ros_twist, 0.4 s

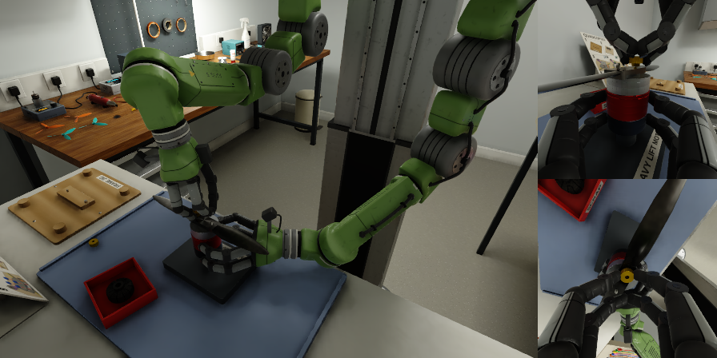R 463 -158 161, -10 18 -98, -89 -45 1, 14, tips 18 -15 146, 18 15 146, -18 6 142, -18 -5 142. L 466 -146 85, 51 -86 0, -86 -51 0, 49, tips 18 32 146, 18 -33 146, -18 -34 146, -18 33 146. Base. Camera 784 212 549, -69 -46 -56, -56 83 0

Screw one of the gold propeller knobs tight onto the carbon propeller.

right_twist: {linear: {x: 0.034, y: -0.001, z: 0.000}, angular: {x: -0.01, y: -0.01, z: -2.14}}
right_gripper: {position: 0.000}
right_thumb: {thumb_x: 0.000, thumb_y: 0.000, thumb_z: 0.000}
right_index: {index_x: 0.000, index_y: 0.000, index_z: 0.000}
right_middle: {middle_x: 0.000, middle_y: 0.000, middle_z: 0.000}
right_ring: {ring_x: 0.000, ring_y: 0.000, ring_z: 0.000}
left_twist: {linear: {x: 0.000, y: 0.000, z: 0.000}, angular: {x: 0.00, y: 0.00, z: 0.00}}
left_gripper: {position: 0.034}
left_thumb: {thumb_x: 0.000, thumb_y: 0.000, thumb_z: 0.000}
left_index: {index_x: 0.000, index_y: 0.000, index_z: 0.000}
left_middle: {middle_x: 0.000, middle_y: 0.000, middle_z: 0.000}
left_ring: {ring_x: 0.000, ring_y: 0.000, ring_z: 0.000}
cmd_vel: {linear: {x: 0.000, y: 0.000}, angular: {z: 0.000}}
